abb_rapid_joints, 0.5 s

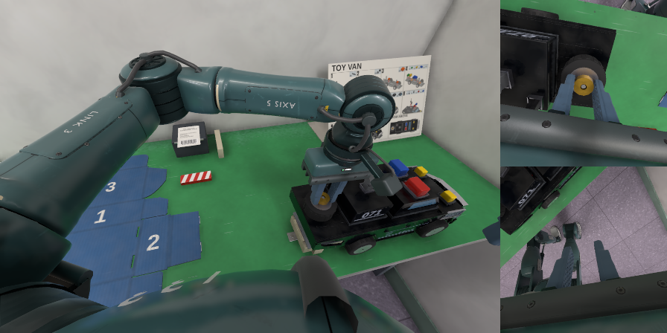R joints 115 72 -89 133 -67 103 62, 301 -265 276, 1 0 -100, 3 -100 0, 31. L joints 92 6 -89 94 -87 91 112, 388 -59 168, -1 0 -100, -41 91 1, 26. Torso joints 384. Base. Head 16 46. Camera 107 22 513, 67 19 -72, 27 -96 0
T_ROB_R: MoveAbsJ [115.4,71.7,-88.7,132.8,-66.9,102.8,62.1], vmax, fine, tool0;
T_ROB_R: g_MoveTo 30.6;
T_ROB_L: MoveAbsJ [92.2,5.6,-89.3,93.7,-87.0,90.8,112.3], vmax, fine, tool0;
T_ROB_L: g_MoveTo 26.3;
Set_torso [383.9];
Set_base [0.0,0.0,0.0];
Set_head [15.6,45.7];

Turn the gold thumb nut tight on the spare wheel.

T_ROB_R: MoveAbsJ [115.4,71.7,-88.7,132.8,-67.0,102.8,62.0], vmax, fine, tool0;
T_ROB_L: MoveAbsJ [91.2,5.7,-88.5,93.8,-88.1,91.2,44.7], vmax, fine, tool0;
T_ROB_L: g_MoveTo 20.8;
Set_head [15.5,45.7];
